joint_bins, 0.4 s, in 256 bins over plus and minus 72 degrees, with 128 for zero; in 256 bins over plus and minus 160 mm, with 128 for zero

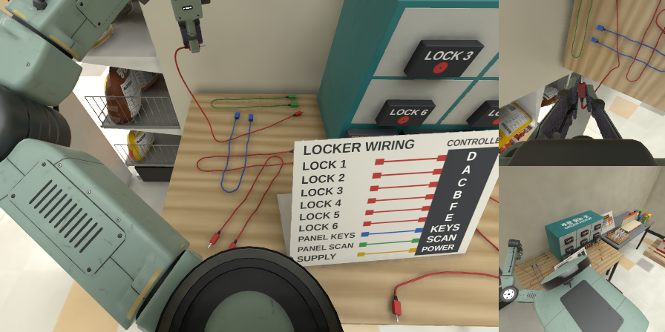R joints -61 106 64 91 -91 -100 41, 786 130 308, 36 8 -93, -89 -26 -37, 12. Torso joints 604. Base. Head 0 53. Camera 230 0 565, 60 0 -80, 0 -100 0

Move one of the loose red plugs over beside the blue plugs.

152 122 145 86 131 125 153 0 128 128 128 128 128 128
